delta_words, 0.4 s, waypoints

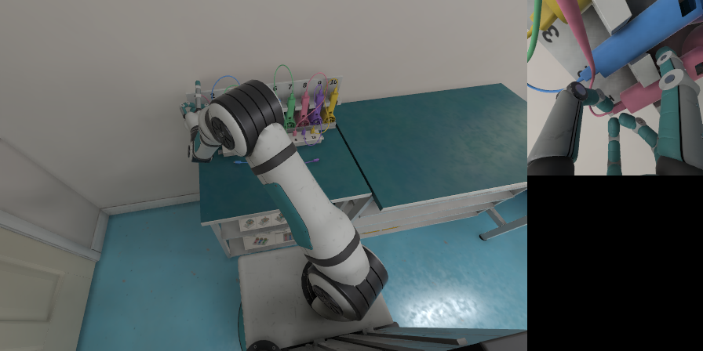R -263 564 717, -22 3 97, -97 4 -23, 18, tips 0 -18 132, 91 -29 145, 5 15 131, -12 13 132, -90 -30 144. Base. Head -10 56. Camera 756, 0 83 56, 100 0 0

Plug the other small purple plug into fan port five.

R right 15 up 91 near 83 open 15t500493501i522493485m508506501r497507500l478493486 B500500500
